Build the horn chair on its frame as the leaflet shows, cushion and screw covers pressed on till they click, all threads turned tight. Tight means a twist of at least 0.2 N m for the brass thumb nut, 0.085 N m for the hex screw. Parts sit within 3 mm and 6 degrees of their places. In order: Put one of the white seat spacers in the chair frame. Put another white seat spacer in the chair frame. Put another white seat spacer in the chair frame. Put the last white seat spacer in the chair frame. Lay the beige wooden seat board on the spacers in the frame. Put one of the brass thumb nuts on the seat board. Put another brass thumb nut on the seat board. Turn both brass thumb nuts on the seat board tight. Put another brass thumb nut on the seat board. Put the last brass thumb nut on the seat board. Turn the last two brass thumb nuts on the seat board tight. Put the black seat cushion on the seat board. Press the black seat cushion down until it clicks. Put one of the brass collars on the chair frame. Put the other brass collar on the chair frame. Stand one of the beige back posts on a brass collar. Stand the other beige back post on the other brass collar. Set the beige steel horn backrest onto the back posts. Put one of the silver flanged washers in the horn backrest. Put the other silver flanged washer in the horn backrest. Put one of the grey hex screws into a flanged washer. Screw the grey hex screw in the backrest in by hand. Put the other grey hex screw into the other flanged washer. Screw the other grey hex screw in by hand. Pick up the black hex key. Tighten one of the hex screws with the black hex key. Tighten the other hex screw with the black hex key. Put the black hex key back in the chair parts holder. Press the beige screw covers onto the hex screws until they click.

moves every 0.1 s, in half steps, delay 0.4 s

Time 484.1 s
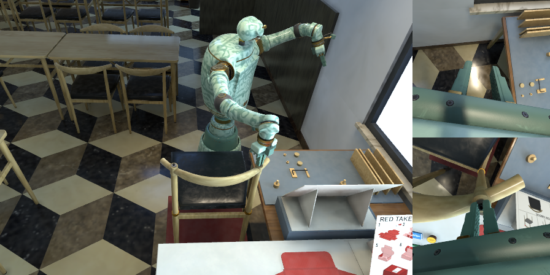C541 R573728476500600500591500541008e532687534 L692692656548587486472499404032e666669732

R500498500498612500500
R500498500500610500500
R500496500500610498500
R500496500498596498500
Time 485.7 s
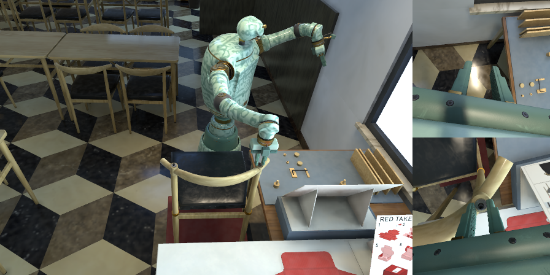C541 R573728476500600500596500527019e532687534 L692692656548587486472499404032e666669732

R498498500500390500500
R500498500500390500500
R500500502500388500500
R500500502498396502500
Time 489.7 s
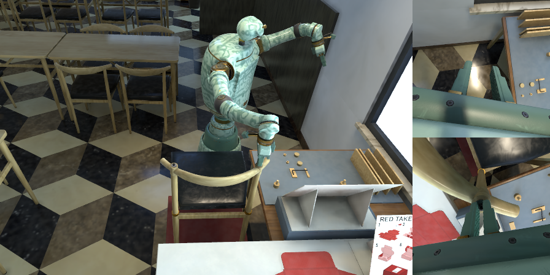C541 R573728476500600500530500595008e532689534 L692692656548587486472499404032e666669732

R500498500500610498500
R500498500500612498500
R500498500500612500500
R500498500500610500500
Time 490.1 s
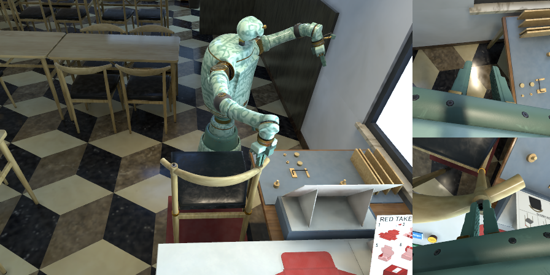C541 R573728476500600500591500542008e531687534 L692692656548587486473499404032e666669732

R500498500498610498500
R500498500498610498500
R500498500500612500500
R500498500500596500500
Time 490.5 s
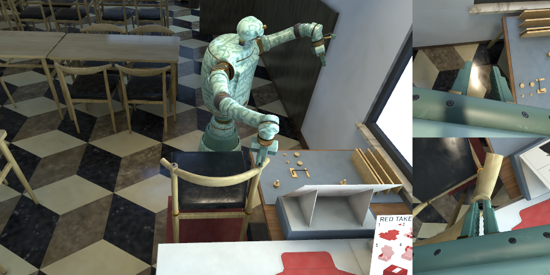C541 R573728476500600501592501460008e531685534 L692692656548587486473499404032e666669732

R500498500500518500500
R500498500498442500500
R500498500498442500500
R500498500500478500500
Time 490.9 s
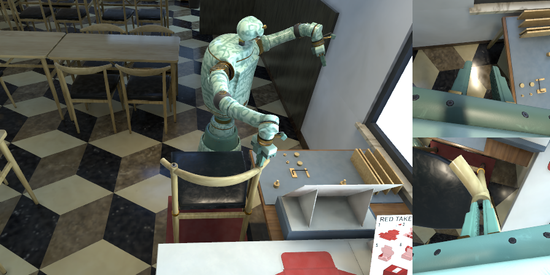C541 R573728476500600500536500407008e531684534 L692692656548587486472499404032e666669732

hold
hold
R500498500500452500511
R500498500500406500500e500496500
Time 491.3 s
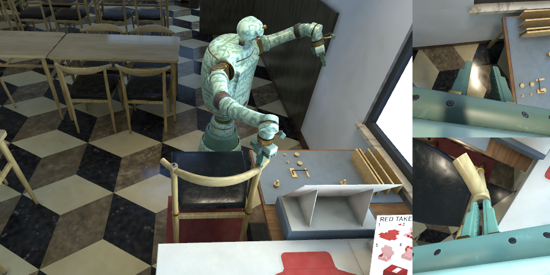C541 R573728476500600500561500421008e531685534 L692692656548587486472499404032e666669732

R500498500500390500500
R500498502500390500500
R498500502500388502500
R498500500500388502500
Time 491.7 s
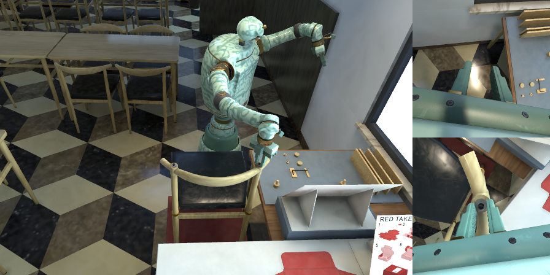C541 R573728476500600500584500446019e531685534 L692692656548587486473499404032e666669732

R500498500500388500500
R500500502500390500500
R498500502500390502500
R498498500500390502500
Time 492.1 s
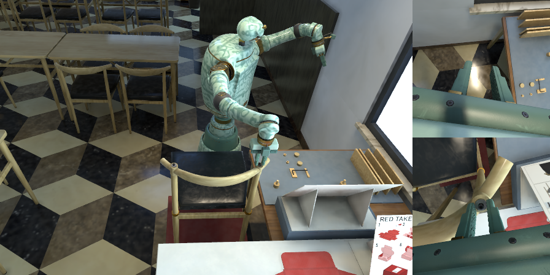C541 R573728476500600500596500527019e531686534 L692692656548587486473499404032e666669732

R500500500500388500500
R500500502500388500500
R500500502500390500500
R498498500500390500500
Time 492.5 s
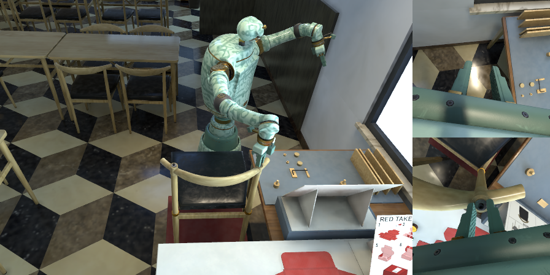C541 R573728476500600500545500589019e532688534 L692692656548587486472499404032e666669732

R500498500498390502500
R500500502498390502500
R498500502500390500500
R498498500500388500500e502502500
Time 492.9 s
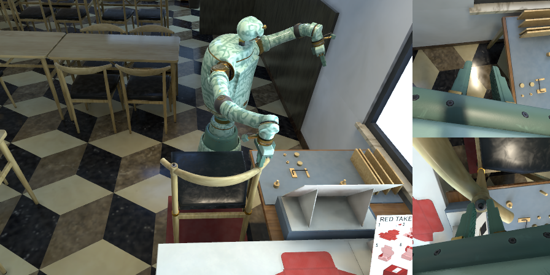C541 R573728476500600500464500593019e533690534 L692692656548587486472499404032e666669732

R500498500500388500500
R500500502500388500500
R500500502500388500500
R500498500500390500500
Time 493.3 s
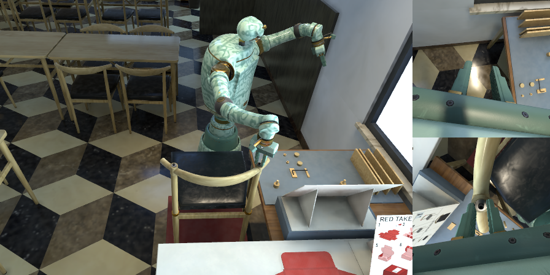C541 R573728476500600500406500535019e533692534 L692692656548587486472499404032e666669732

R500500500500390500500
R498500500498388500500
R498498502498390500500
R500498502500406502500
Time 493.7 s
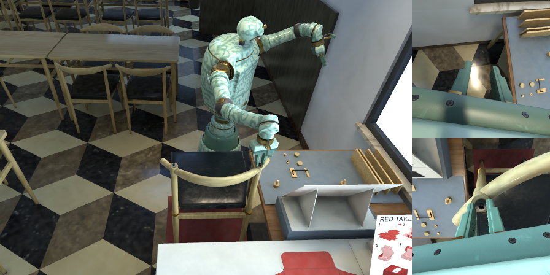C541 R573728476500600500411501454019e534693534 L692692656548587486472499404032e666669732

R500500500500482502500
R500500500500564500481
R498498500500604498500
R500498502500612498500
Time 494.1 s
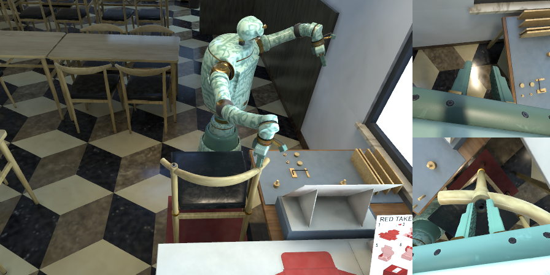C541 R573728476500600500470500405019e535695534 L692692656548587486472499404032e666669732

R500498502500612500500
R500498502500612500500
R500498502500612500500e492488501
R500498502500610500500
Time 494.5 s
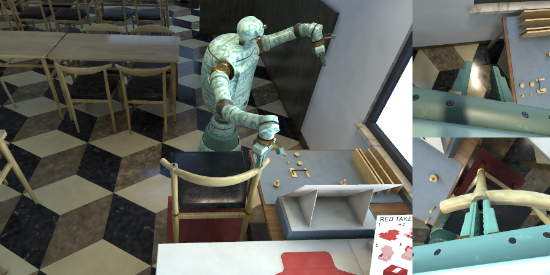C541 R573728476500600500420500440009e534694534 L692692656548587486473499404032e666669732

R500498502500610500500
R500498502500610500500
R500498502500612498500
R500498502500612498500
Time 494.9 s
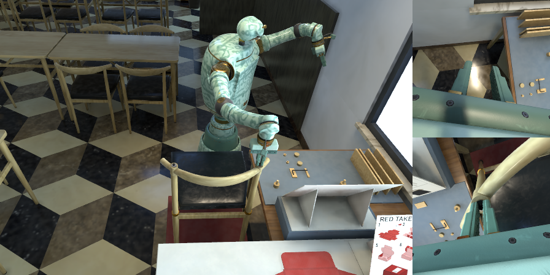C541 R573728476500600500402500520009e533692534 L692692656548587486472499404032e666669732

R500498502500610500500
R500496502500610500500
R502496500500610498500
R502496500500602498500
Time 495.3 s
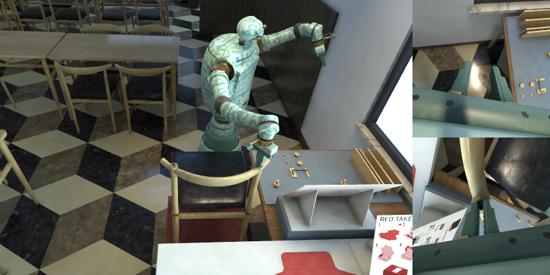C541 R573728476500600500450500586009e532691534 L692692656548587486472499404032e666669732

R500496500500566500500
Re498490502
hold
hold
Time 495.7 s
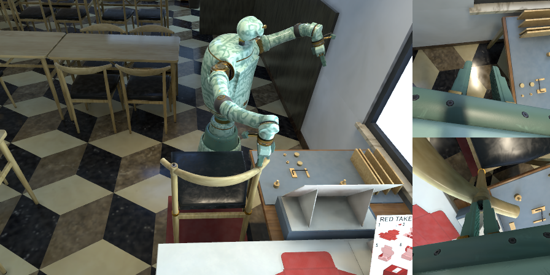C541 R573728476500600500528500596009e532689534 L692692656548587486472499404032e666669732

hold
R502496500498546498500
R502496500498592498500
R500496500500610498500
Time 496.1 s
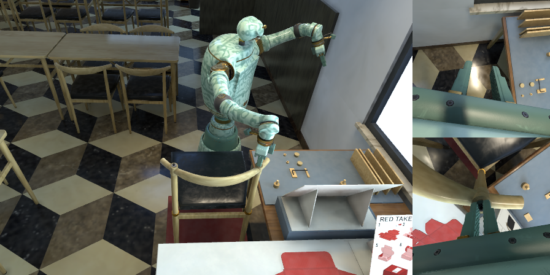C541 R573728476499600500538500593009e532688534 L692692656548587486473499404032e666669732

R500496500500612498500
R500496500500610500500
R500496500498610500500
R500496500498612500500
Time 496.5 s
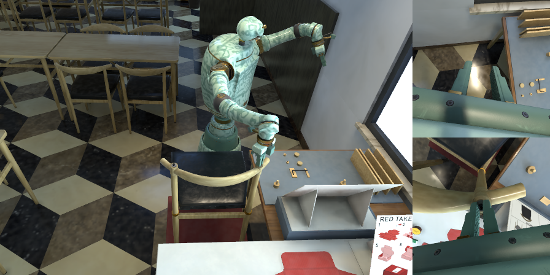C541 R573728476500600500580500559009e531688534 L692692656548587486473499404032e666669732

R500496500498610498500
R500496500500610498500
R500496500500610498500e498484502
R500496500498612500500
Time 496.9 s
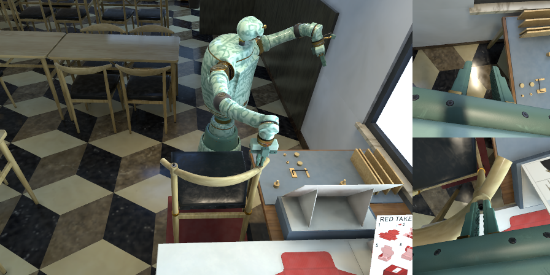C541 R573728476500600500598500480008e531686534 L692692656548587486473499404032e666669732

R500496500498596500500
R500496500500522500500
R500496500500442500511
R500496500500404500500
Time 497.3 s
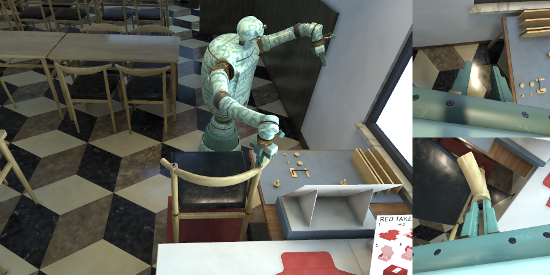C541 R573728476500600500550500414008e531684534 L692692656548587486473499404032e666669732

R498498500500398500500
R498500500500396500500
R498500502500398500500
R500500502500398500500
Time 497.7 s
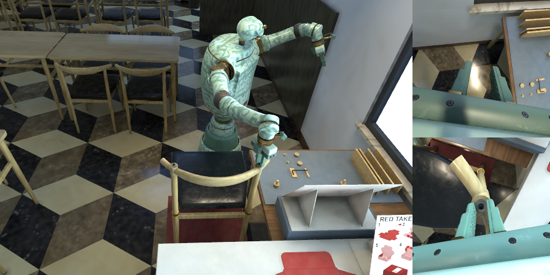C541 R573728476500600500567500426019e531684534 L692692656548587486472499404032e666669732

R500500500500398502500
R500498500500400502500
R500500502500412500500
R498500502500482500500
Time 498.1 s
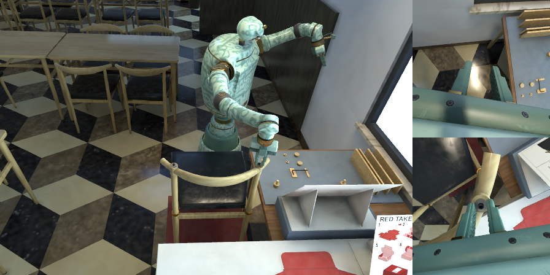C541 R573728476501600500600500495019e531686534 L692692656548587486472499404032e666669732

R498500500500560500481
R500498500500596500500
R500498502500602500500e496486501
R500498502500602500500
